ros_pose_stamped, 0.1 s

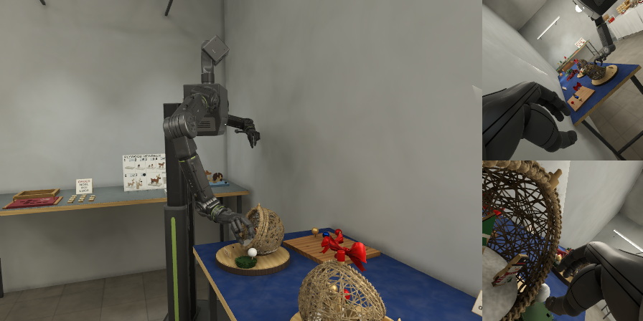R 274 -554 105, 45 -35 -82, 65 -50 57, 38, tips 12 14 104, 20 64 105, 5 64 105, -8 34 55, -18 33 50. L 241 332 366, 14 -40 -91, -31 85 -42, 22, tips 12 -22 104, 20 -56 106, 5 -57 105, -8 -34 56, -18 -33 50. Base. Camera 372 -1632 473, -10 99 -10, 99 10 -2
right_pose: {position: {x: 0.2738, y: -0.5538, z: 0.1046}, orientation: {x: 0.856, y: 0.423, z: 0.132, w: 0.268}}
right_gripper: {position: 0.0376}
right_thumb: {thumb_x: 0.0125, thumb_y: 0.0142, thumb_z: 0.1045}
right_index: {index_x: 0.0199, index_y: 0.0645, index_z: 0.1051}
right_middle: {middle_x: 0.0052, middle_y: 0.0642, middle_z: 0.1052}
right_ring: {ring_x: -0.0083, ring_y: 0.0336, ring_z: 0.0553}
right_little: {little_x: -0.0180, little_y: 0.0327, little_z: 0.0500}
left_pose: {position: {x: 0.2415, y: 0.3315, z: 0.3656}, orientation: {x: -0.171, y: 0.962, z: -0.212, w: 0.035}}
left_gripper: {position: 0.0220}
left_thumb: {thumb_x: 0.0122, thumb_y: -0.0220, thumb_z: 0.1043}
left_index: {index_x: 0.0196, index_y: -0.0563, index_z: 0.1057}
left_middle: {middle_x: 0.0048, middle_y: -0.0568, middle_z: 0.1052}
left_ring: {ring_x: -0.0081, ring_y: -0.0338, ring_z: 0.0556}
left_little: {little_x: -0.0179, little_y: -0.0327, little_z: 0.0500}
base: {forward: 0.0000, left: 0.0000, turn_left: 0.000}

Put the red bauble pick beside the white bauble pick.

right_pose: {position: {x: 0.2961, y: -0.5689, z: 0.1343}, orientation: {x: 0.847, y: 0.437, z: 0.131, w: 0.273}}
right_gripper: {position: 0.0397}
right_thumb: {thumb_x: 0.0125, thumb_y: 0.0130, thumb_z: 0.1045}
right_index: {index_x: 0.0199, index_y: 0.0661, index_z: 0.1051}
right_middle: {middle_x: 0.0052, middle_y: 0.0653, middle_z: 0.1052}
right_ring: {ring_x: -0.0083, ring_y: 0.0336, ring_z: 0.0546}
right_little: {little_x: -0.0174, little_y: 0.0325, little_z: 0.0497}
left_pose: {position: {x: 0.2418, y: 0.3313, z: 0.3656}, orientation: {x: -0.171, y: 0.962, z: -0.212, w: 0.035}}
left_gripper: {position: 0.0222}
left_thumb: {thumb_x: 0.0123, thumb_y: -0.0218, thumb_z: 0.1044}
left_index: {index_x: 0.0196, index_y: -0.0570, index_z: 0.1057}
left_ring: {ring_x: -0.0081, ring_y: -0.0338, ring_z: 0.0550}
left_little: {little_x: -0.0177, little_y: -0.0328, little_z: 0.0500}
base: {forward: -0.0002, left: 0.0000, turn_left: 0.000}
